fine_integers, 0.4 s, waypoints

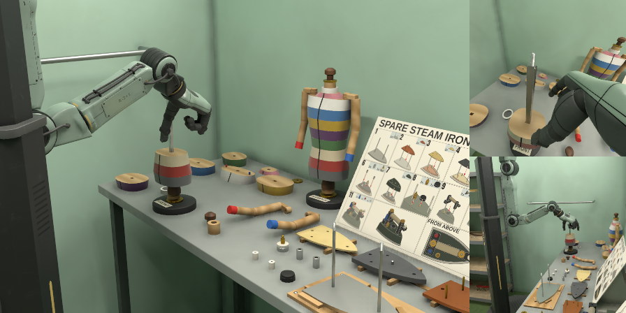R 493 -205 222, 27 29 -92, 74 -67 1, 66, tips 20 -2 149, 20 113 150, 8 53 90, -13 49 79. Base. Camera -1026 -683 598, 94 21 -27, 21 -98 -2
49337,-20537,22172,-26748,-11924,-5615,6595,1956,-200,14859,1967,11344,14991,814,5267,8951,-1341,4851,7938,0,0,0

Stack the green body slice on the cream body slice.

56195,-25349,30781,-29268,-7991,-5997,6590,1966,-198,14863,1972,11349,14989,815,5268,8962,-1338,4851,7948,-2,0,3
